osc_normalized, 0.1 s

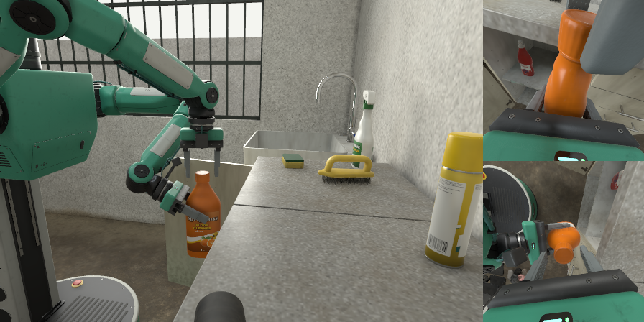R 593 -29 918, -1 0 -100, 95 31 -1, 66. L 599 -29 796, 86 13 -49, 15 -99 0, 61. Camera 831 -759 1155, -17 95 -26, 98 18 1

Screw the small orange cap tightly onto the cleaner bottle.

[-0.012, -0.057, 0.101, 0.000, 0.000, 0.000, -0.28, 0.028, 0.015, -0.063, -0.006, -0.005, 0.028, 0.07]
